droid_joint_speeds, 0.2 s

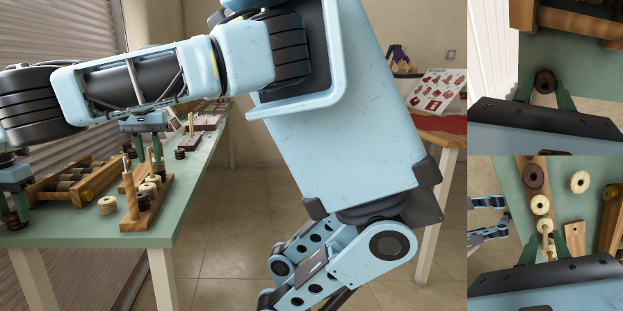R joints 123 -6 -100 86 96 -81 -17, 416 115 895, 1 -1 -100, 95 32 0, 32. L joints 107 34 -89 55 -95 80 -57, 647 328 810, 0 0 -100, -98 -19 0, 41. Torso joints 396. Base. Camera -5 670 1109, 30 -90 -32, -95 -30 -5

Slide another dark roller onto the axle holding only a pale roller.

[0.18, 0.07, 0.22, 0.04, 0.16, -0.22, -0.03, 0.71, 0.21, 0.14, 0.04, 0.32, 0.04, 0.25, 0.17, 0.74, 0.001, 0.000, 0.000, 0.00]
